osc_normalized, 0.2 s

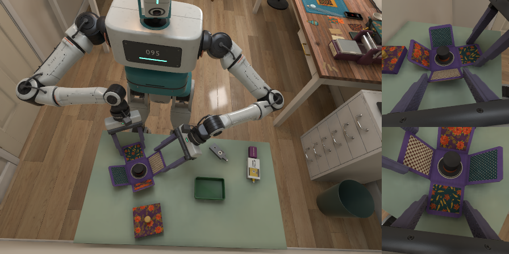R 394 -63 17, 38 18 -91, 44 -90 0, 83. L 442 66 54, 31 -68 -67, -90 -44 2, 82. Base. Camera 730 111 861, -49 7 -87, -6 99 11

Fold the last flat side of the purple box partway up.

[0.010, 0.004, 0.031, -0.075, 0.163, 0.002, -0.25, -0.004, 0.000, -0.003, 0.009, -0.015, 0.001, -0.25, 0.000, 0.000, 0.000]
